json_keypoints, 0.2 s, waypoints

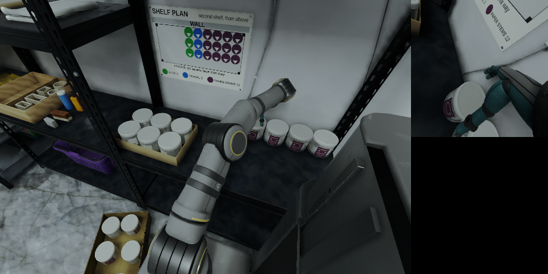R -4 -600 658, 0 0 -100, 61 -80 0, 81, tips 13 -23 96, 18 106 93, 3 102 97. Base. Head -69 45. Camera -33 81 1180, 25 -66 -71, -94 -35 0
{"arm": {"points": [-3.7, -600.2, 778.2, -34.6, -560.4, 658.2, 26.4, -640.4, 658.2], "thumb": [12.7, -23.1, 96.0], "index": [18.2, 106.2, 93.2], "middle": [3.3, 102.5, 97.5]}, "base": [0.0, 0.0, 0.000], "head": [-1.212, 0.785]}

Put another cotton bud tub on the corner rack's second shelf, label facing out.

{"arm": {"points": [4.5, -590.9, 790.7, -26.4, -550.9, 670.8, 34.7, -630.8, 670.6], "thumb": [12.6, -23.6, 95.8], "index": [18.2, 103.2, 95.2], "middle": [3.3, 103.0, 97.1]}, "head": [-1.210, 0.786]}
